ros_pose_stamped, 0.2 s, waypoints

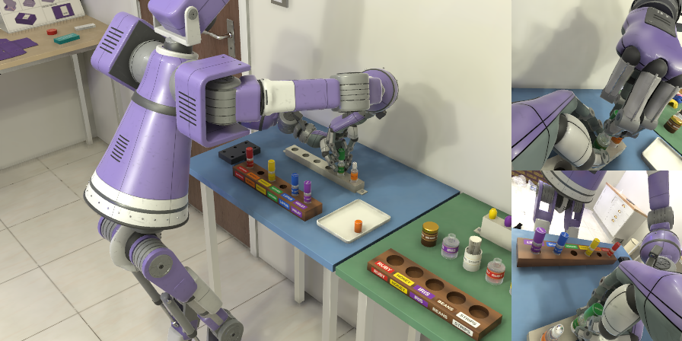R 501 -143 921, 0 0 -100, -68 74 0, 12, tips 15 35 124, 24 62 125, 6 61 124, -10 42 56. L 504 -137 869, -32 -78 -53, -92 38 0, 16, tips 15 -29 125, 24 -59 126, 6 -60 127, -10 -40 66. Base. Camera -742 -1316 1868, 53 68 -51, 78 -63 -3
right_pose: {position: {x: 0.5007, y: -0.1425, z: 0.9210}, orientation: {x: -0.364, y: 0.931, z: -0.002, w: 0.000}}
right_gripper: {position: 0.0117}
right_thumb: {thumb_x: 0.0148, thumb_y: 0.0345, thumb_z: 0.1237}
right_index: {index_x: 0.0237, index_y: 0.0615, index_z: 0.1252}
right_middle: {middle_x: 0.0057, middle_y: 0.0608, middle_z: 0.1245}
right_ring: {ring_x: -0.0098, ring_y: 0.0424, ring_z: 0.0564}
left_pose: {position: {x: 0.5035, y: -0.1368, z: 0.8691}, orientation: {x: 0.487, y: -0.727, z: 0.268, w: 0.402}}
left_gripper: {position: 0.0160}
left_thumb: {thumb_x: 0.0147, thumb_y: -0.0286, thumb_z: 0.1251}
left_index: {index_x: 0.0241, index_y: -0.0594, index_z: 0.1261}
left_middle: {middle_x: 0.0061, middle_y: -0.0599, middle_z: 0.1265}
left_ring: {ring_x: -0.0098, ring_y: -0.0400, ring_z: 0.0662}
base: {forward: 0.0000, left: 0.0000, turn_left: 0.000}

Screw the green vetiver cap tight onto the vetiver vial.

right_pose: {position: {x: 0.5007, y: -0.1424, z: 0.9150}, orientation: {x: -0.364, y: 0.931, z: -0.003, w: 0.000}}
right_gripper: {position: 0.0000}
right_thumb: {thumb_x: 0.0176, thumb_y: 0.0526, thumb_z: 0.1169}
right_index: {index_x: 0.0219, index_y: 0.0515, index_z: 0.1222}
right_middle: {middle_x: 0.0055, middle_y: 0.0521, middle_z: 0.1207}
right_ring: {ring_x: -0.0098, ring_y: 0.0417, ring_z: 0.0569}
left_pose: {position: {x: 0.5032, y: -0.1370, z: 0.8689}, orientation: {x: 0.487, y: -0.727, z: 0.268, w: 0.403}}
left_gripper: {position: 0.0010}
left_thumb: {thumb_x: 0.0152, thumb_y: -0.0345, thumb_z: 0.1230}
left_index: {index_x: 0.0236, index_y: -0.0569, index_z: 0.1246}
left_middle: {middle_x: 0.0060, middle_y: -0.0570, middle_z: 0.1239}
left_ring: {ring_x: -0.0098, ring_y: -0.0400, ring_z: 0.0656}
base: {forward: 0.0001, left: -0.0001, turn_left: 0.000}
